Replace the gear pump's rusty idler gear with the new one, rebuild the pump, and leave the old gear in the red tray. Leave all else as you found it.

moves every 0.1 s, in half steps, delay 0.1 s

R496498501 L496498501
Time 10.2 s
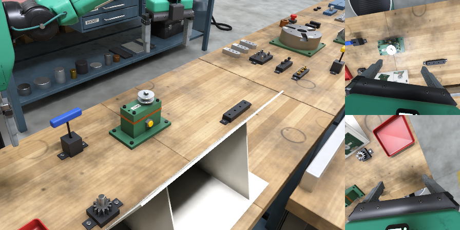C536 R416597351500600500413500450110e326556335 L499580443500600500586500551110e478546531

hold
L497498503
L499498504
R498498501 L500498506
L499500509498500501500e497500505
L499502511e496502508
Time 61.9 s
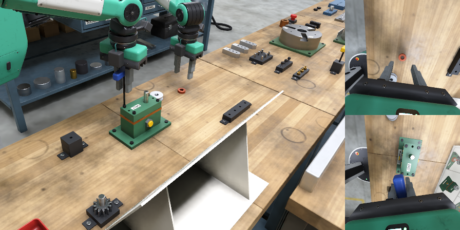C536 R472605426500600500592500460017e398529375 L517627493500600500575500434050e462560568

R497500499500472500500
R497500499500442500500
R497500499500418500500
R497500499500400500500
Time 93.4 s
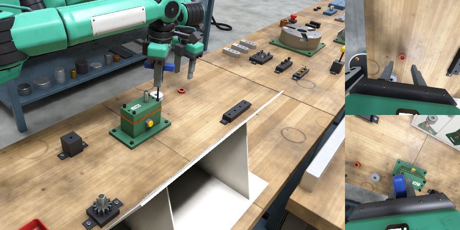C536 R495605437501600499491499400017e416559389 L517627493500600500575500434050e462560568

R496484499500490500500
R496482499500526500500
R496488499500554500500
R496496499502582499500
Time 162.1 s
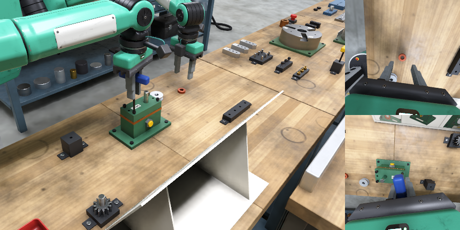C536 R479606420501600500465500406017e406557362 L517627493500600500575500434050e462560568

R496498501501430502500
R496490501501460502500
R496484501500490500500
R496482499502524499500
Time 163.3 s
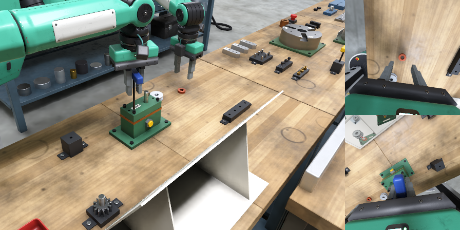C536 R479603420500600500407500463017e405554363 L517627493500600500575500434050e462560568

R496498499500610500500e499482509
R497498499500610500500
R498498501500610500500
R497498499500610500500
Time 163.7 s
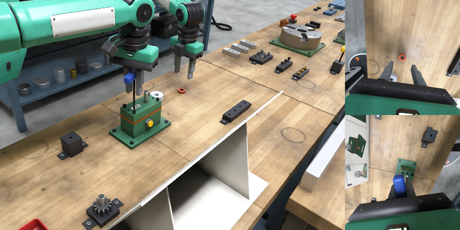C536 R480603420501600500409501542017e404550364 L517627493500600500575500434050e462560568

R496498499500610500500e498478513
R496498499500610500500
R496496499500610500500
R497496499500608500500
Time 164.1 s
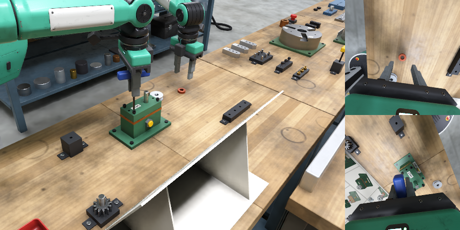C536 R479603420501600500469500595017e403545366 L517627493500600500575500434050e462560568

R497498497500608500500
R497498499500610500500e497478518
R496498499500610500500
R496496499500608500500
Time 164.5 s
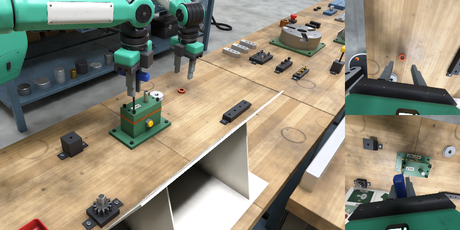C536 R480603420501600500546500589017e402540368 L517627493500600500575500434050e462560568

R496498499500610500500
R497498499500610500500
R497498499500610500500e496474527
R497496499500610500500
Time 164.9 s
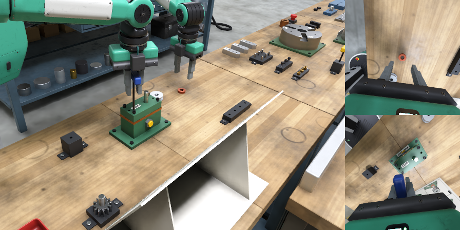C536 R479603420501600500596499527017e400535371 L517627493500600500575500434050e462560568

R496498499500606500500
R496500499500590500500
R497502499500570500500
R497504499500542500500
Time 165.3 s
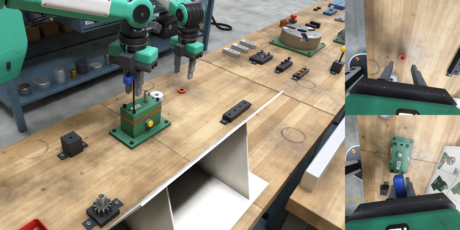C536 R479603420501600500590499457017e399529376 L517627493500600500575500434050e462560568

R497506499
R497506499
R496506499
R496504499
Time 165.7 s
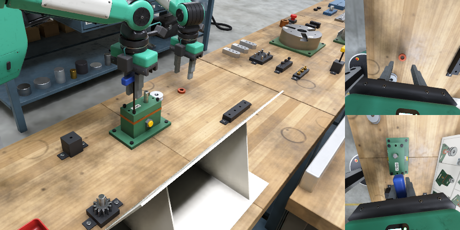C536 R479605420501600500585499447017e399528377 L517627493500600500575500434050e462560568

hold
hold
R496500499500474500500
R496500499500444500500
R496500499501416502500
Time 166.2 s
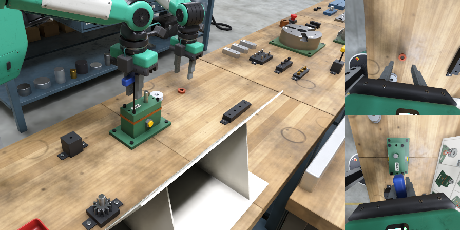C536 R479605420501600500588499453017e399529377 L517627493500600500575500434050e462560568

R497500499501400502500
R497500499500392500500
R496500499502390499500
R496500499502390499500e510530484
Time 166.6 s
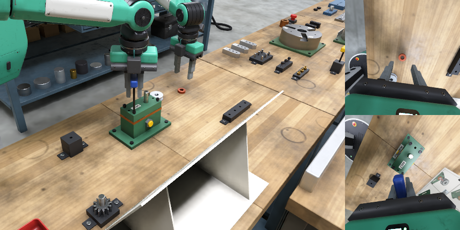C536 R480605420501600499598500520017e400534372 L517627493500600500575500434050e462560568

R496498499500388500500
R496498499500388500500
R497498499500388500500
R497498499501390502500
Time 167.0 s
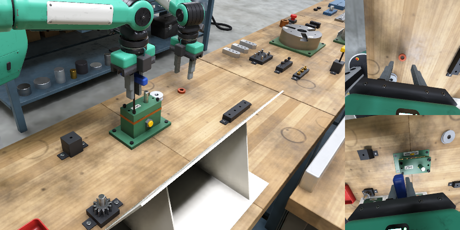C536 R480605419501600499553500585017e402540369 L517627493500600500575500434050e462560568

R496498499500390500500
R496498499502390499500
R496498499502390499500e511524494
R496498501501392502500
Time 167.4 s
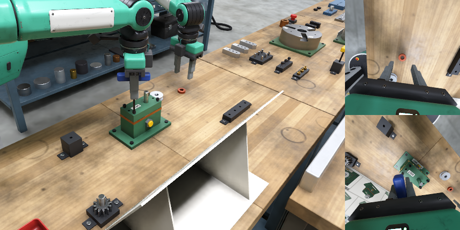C536 R480605419501600500475501597017e403546366 L517627493500600500575500434050e462560568

R496498501498392501500
R496498501500390500500
R496498499502390499500
R496498499502390499500
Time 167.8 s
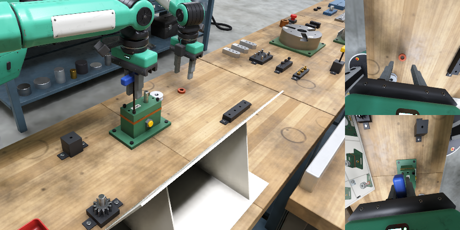C536 R480605420501600499413501549017e404550364 L517627493500600500575500434050e462560568

R496498499500390500500e506518500
R496498501500390500500
R496498501501390502500
R496498499501390502500
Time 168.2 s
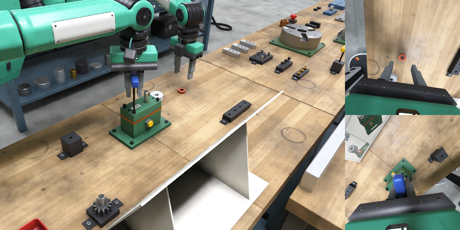C536 R479605420501600500404501470017e405554363 L517627493500600500575500434050e462560568

R496498499500390500500
R496498499500392500500
R496498499500394500500e505512503
R496498499500408500500
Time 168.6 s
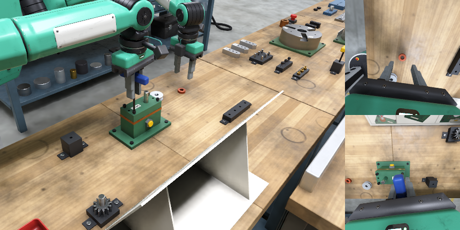C536 R479605420501600500456500410017e406558362 L517627493500600500575500434050e462560568

R496498499500430500500
R496490499501460502500
R496484499501490502500
R496482501500524500500
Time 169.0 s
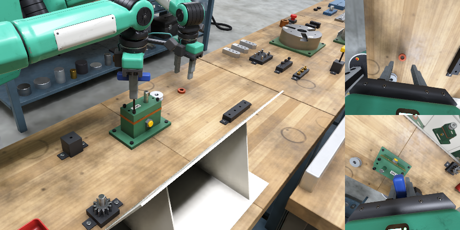C536 R479605419501600500506500400017e406559362 L517627493500600500575500434050e462560568

R498490501500554500500
R497496499500582500500
R497498499500600500500
R497498499500608500500
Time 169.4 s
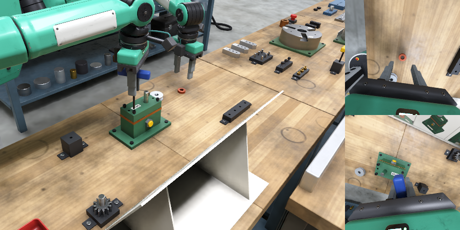C536 R479603420500600500471500404017e406557363 L517627493500600500575500434050e462560568

R497498499502610499500e500486506
R497498499502610499500
R497496499500610500500
R497496499500610500500
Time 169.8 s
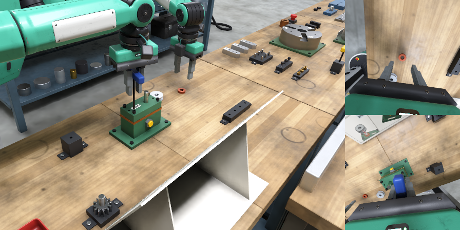C536 R479603420500600500411501454017e405554363 L517627493500600500575500434050e462560568

R497498499500610500500
R496498499500610500500e497480509
R496498499500610500500
R497496499500610500500
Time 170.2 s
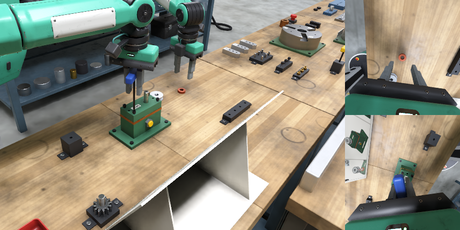C536 R480603420500600500406500533017e404550364 L517627493500600500575500434050e462560568

R497498499500608500500
R497498499500610500500
R496498499500610500500e498478513
R496496499500610500500
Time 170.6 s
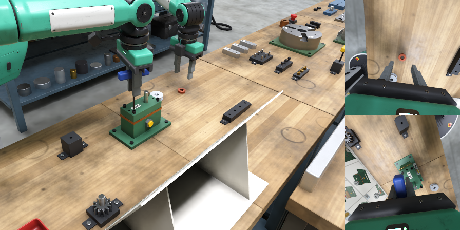C536 R480603419500600500458500591017e403546366 L517627493500600500575500434050e462560568

R497498499500610500500
R497498499500610500500
R497498499500608500500
R496498499500610500500e497474522
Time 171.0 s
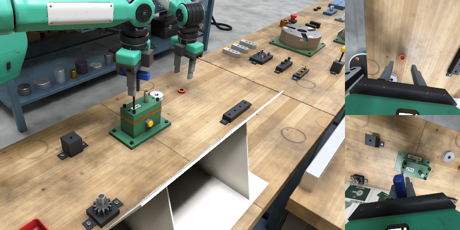C536 R479603420501600500537500593017e402540368 L517627493500600500575500434050e462560568

R496498499500610500500
R496496499500608500500
R497498499500610500500
R497498497500610500500
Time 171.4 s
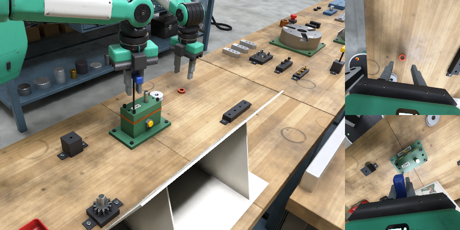C536 R479603420501600500593499537017e400534372 L517627493500600500575500434050e462560568

R497498499500606500500
R496500499500590500500
R497502499500572500500
R497504499500542500500
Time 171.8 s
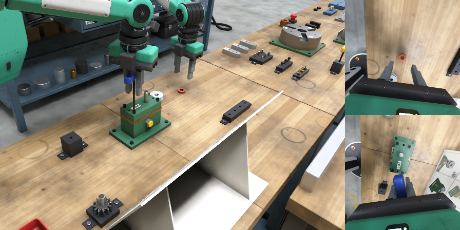C536 R479603420501600500593499463017e399529376 L517627493500600500575500434050e462560568

R497506499
R496506499
R496506499
hold
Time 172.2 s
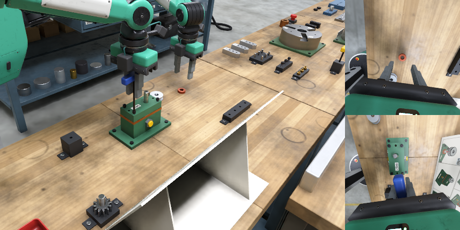C536 R479605420501600500585499447017e398528377 L517627493500600500575500434050e462560568

hold
R496500499501474502500
R496500499501444502500
R497500499500418500500
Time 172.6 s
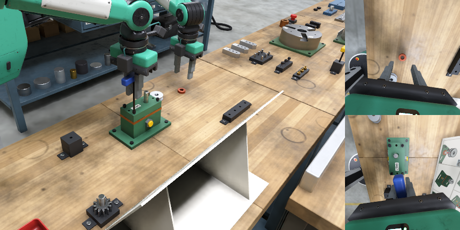C536 R479605420501600500588499453017e399529377 L517627493500600500575500434050e462560568

R496500499500404500500e510526484
R496500499500396500500
R496500499500392500500
R497500499500390500500
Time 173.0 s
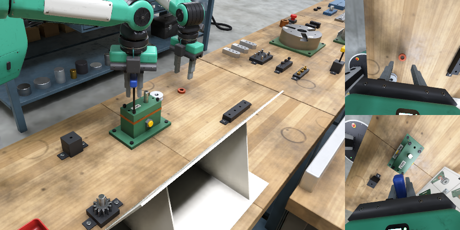C536 R479605420501600500598499517017e400533373 L517627493500600500575500434050e462560568

R497500499501392502500
R497500499501394502500
R496498499502392499500
R496498499502392499500e509526489
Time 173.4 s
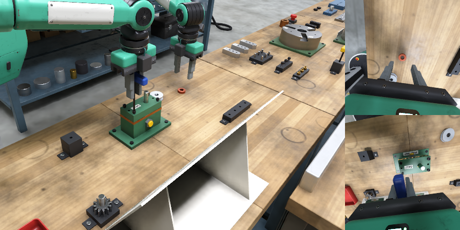C536 R480605419500600499556500583017e402540369 L517627493500600500575500434050e462560568

R496498499500392500500
R496498499500394500500
R496498499500392500500
R496498499501394502500
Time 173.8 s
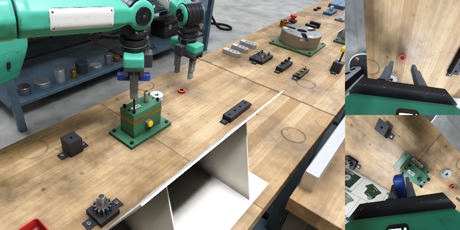C536 R480605420501600499481501598017e403544366 L517627493500600500575500434050e462560568

R496498499501394502500
R496498499500394500500e508522498
R496498501500392500500
R496498501500392500500
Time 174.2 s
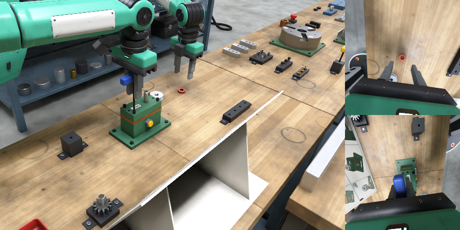C536 R480605420501600500417501555017e404549364 L517627493500600500575500434050e462560568

R498498501500392500500
R497498499503394501500
R496498499503394501500e506518500
R496498499500394500500
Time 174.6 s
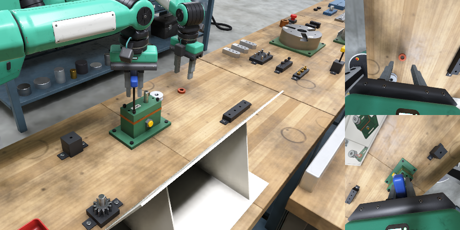C536 R480605420501600500402501480017e405554363 L517627493500600500575500434050e462560568

R496498501500392500500
R496498501500392500500
R496500499500394500500
R496498499500392500500
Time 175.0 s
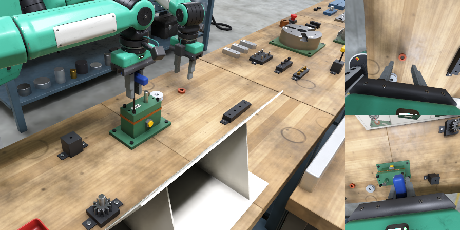C536 R479605420501600500445500416017e406557363 L517627493500600500575500434050e462560568

R497498499500396500500
R497498499500410500500
R496498499500434500500e503504503
R496490499500478500500
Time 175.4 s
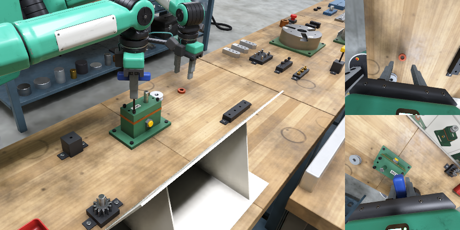C536 R479605420501600500516500401017e407560362 L517627493500600500575500434050e462560568

R496480499500518500500
R497476499500538500500
R497474499500544500500
R497466499502562499500
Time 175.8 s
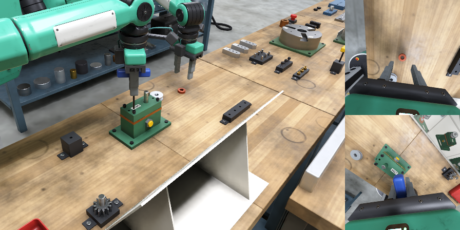C536 R479602420501600500514500401017e406558363 L517627493500600500575500434050e462560568

R496458499502582499500
R482468495500596500500
R465484490500600500500
R455496483500602500500e473476469
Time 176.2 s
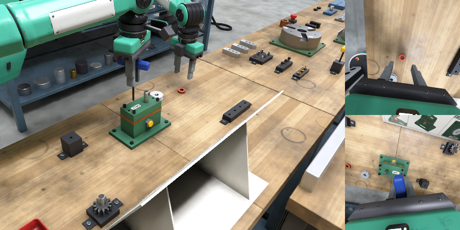C536 R478596419501600500459500409017e405553363 L517627493500600500575500434050e462560568

R450504480501604502500e468476464
R446506482503604501500
R444506482500604500500
R446506482500602500500
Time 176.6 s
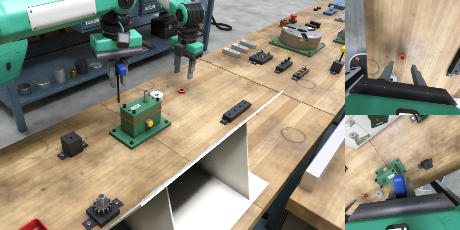C536 R468596416501600500408501461017e398547355 L517627492500600500575500434050e462560568

R446506482501602502500
R446506482501604502500e464472474
R446508482500604500500e461468477
R445508480500602500500e459470475
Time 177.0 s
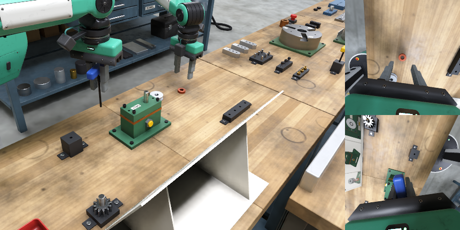C536 R457598412500600500407500536017e390542348 L517627493500600500575500434050e462560568

R443512478500592500500e458476473
R439530473500544500500
R441546473500490500500
R454544475501464502500
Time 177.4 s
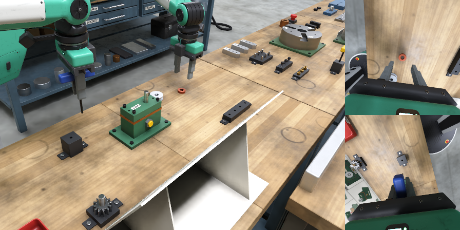C536 R446602408501600500442501581017e381537342 L517626493500600500575500434050e462560568

R472532484501464502500
R485514492500478500500
hold
hold
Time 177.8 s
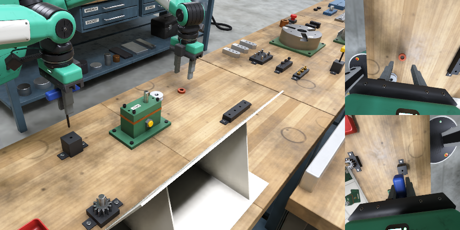C536 R439610404501600500425500566017e377542336 L517627492500600500575500434050e462560568

hold
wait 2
R500500500
hold
hold
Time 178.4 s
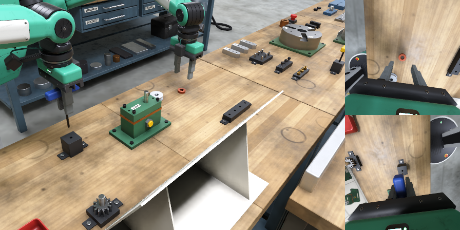C536 R439610404501600500425500566017e377542336 L517627493500600500575500434050e462560568

hold
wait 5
R497512499
R497528499
R496536499
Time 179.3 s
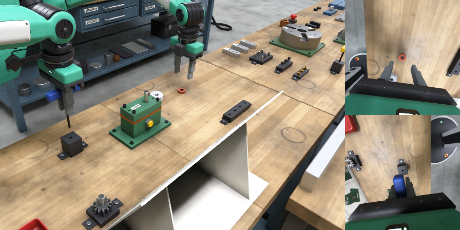C536 R439611404501600500425501566017e378543336 L517627493500600500575500434050e462560568

R496534499
R496526499e506508500
R497522499
R497526499
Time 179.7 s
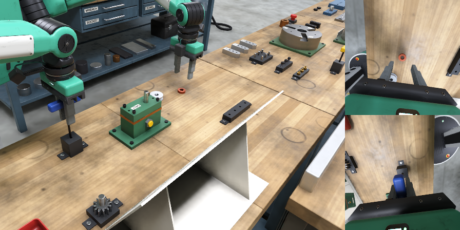C536 R439618404501600500425500566017e379546335 L517627492500600500575500434050e462560568

R497532499
R497534499
R498534501
R496528501
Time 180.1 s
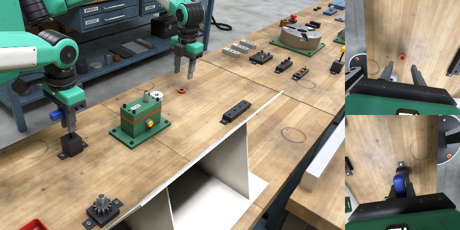C536 R439625404501600500425500566017e381549335 L517627493500600500575500434050e462560568

R496518499
R497508499
hold
hold
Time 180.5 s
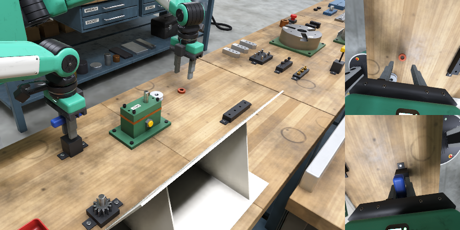C536 R439629404501600500425501566017e382551335 L517626493500600500575500434050e462560568

hold
R497502499500500500528 L497498499500500500530
hold
hold
hold
